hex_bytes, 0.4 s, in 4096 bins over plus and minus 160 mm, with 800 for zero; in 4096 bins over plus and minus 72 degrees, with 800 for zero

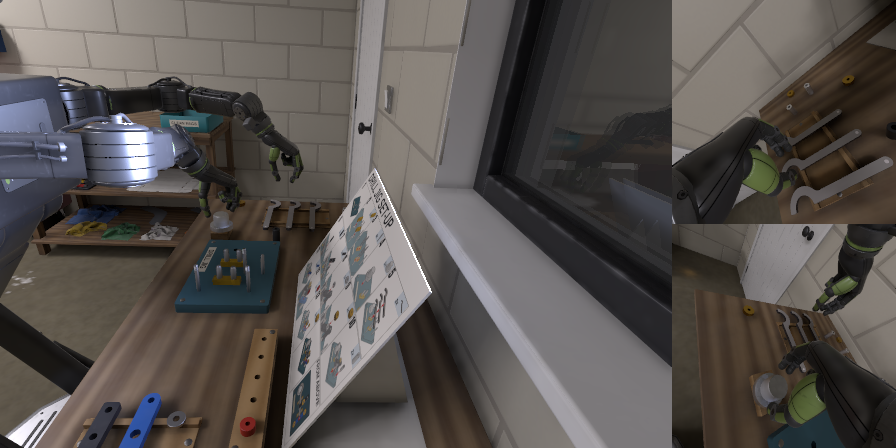R -289 403 907, -1 100 0, 67 1 74, 52, tips 15 13 124, 24 80 125, 7 80 125, -10 40 66, -21 39 59. L -133 354 1056, 0 100 0, -100 0 -6, 26, tips 15 -26 124, 24 -67 126, 6 -68 126, -10 -40 66, -21 -39 60. Base. Camera 478, 2 43 90, 100 -6 0

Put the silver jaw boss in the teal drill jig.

80A7FB8C4800800800744800800800800800800800800800800800800800800800800800800800800800B9F800800800800800800800800800800800800800800800800800800
